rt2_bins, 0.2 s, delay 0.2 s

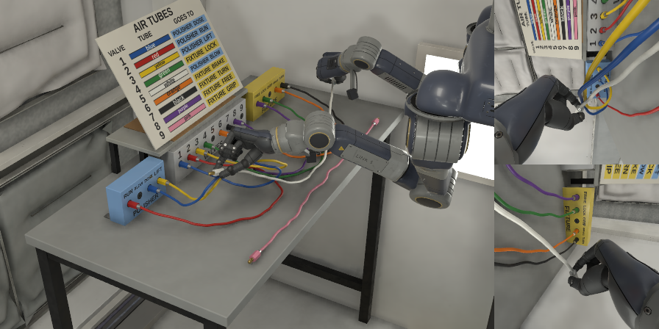R 528 -358 122, 13 -75 -65, 97 22 -6, 1, tips 15 36 124, 16 59 126, 7 45 63, -10 43 56, -22 42 51. L 531 255 146, 43 71 -56, -90 37 -22, 0, tips 14 -36 125, 16 -58 126, 6 -45 62, -10 -43 56, -22 -42 51. Base. Camera -170 1330 933, 44 -74 -52, -87 -50 -1

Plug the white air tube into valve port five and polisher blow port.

0 128 128 128 128 128 128 255 128 128 128 128 128 128 128 128 128 128 128 128 128 128 128 128 129 128 128 127 127 255 127 136 133 126 121 134 128 128 128 128 128 128 128 128 128 128 128 128
